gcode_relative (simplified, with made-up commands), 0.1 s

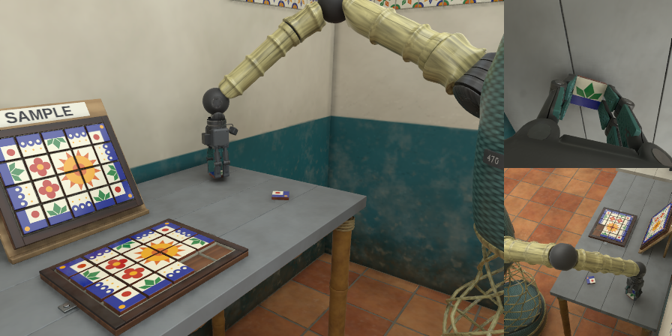R 728 -600 34, 0 0 -100, -37 93 0, 49. Base. Camera 722 671 410, -8 -96 -28, -100 9 -1

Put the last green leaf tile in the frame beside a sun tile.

G91 G1 X1.0 Y14.3 Z9.6 A0.0 B-0.1 C2.7 S41.5
